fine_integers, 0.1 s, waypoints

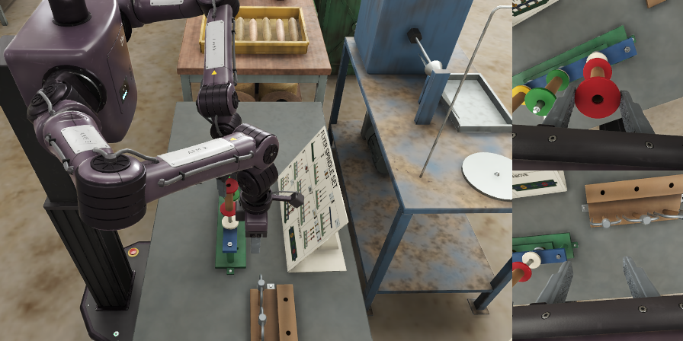R 451 -302 311, 0 0 -100, -1 -100 0, 62. L 382 -105 273, 0 0 -100, -48 -88 0, 54. Base. Camera 424 -877 1124, 3 70 -72, 100 -3 2
45084,-30240,31086,-31383,175,46,6221,38250,-10461,27301,-30412,7810,78,5351,0,0,0

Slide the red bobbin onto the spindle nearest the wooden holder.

45071,-30199,31109,-31377,175,-33,6221,38270,-10386,23743,-30386,7793,35,4999,-31,55,3
